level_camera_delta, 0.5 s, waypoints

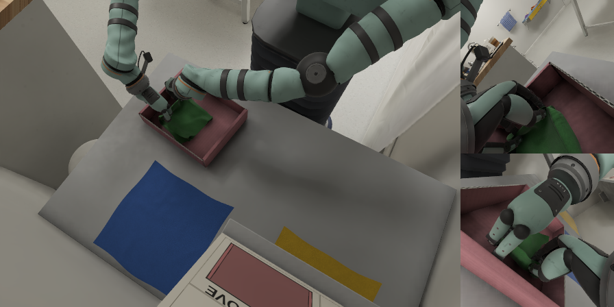R -219 771 429, 1 100 0, 73 -1 -68, 0, tips 13 35 102, 17 47 105, 4 48 104. L -176 770 485, 0 100 0, 81 0 -58, 0, tips 14 -36 103, 18 -47 105, 4 -47 104. Base. Camera 1598, -3 93 36, 100 3 0

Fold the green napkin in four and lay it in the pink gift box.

R497504503500500500500t500510496i500492497m500498499 L497504503500500500501t501490496i499508496m500503499 B500500500
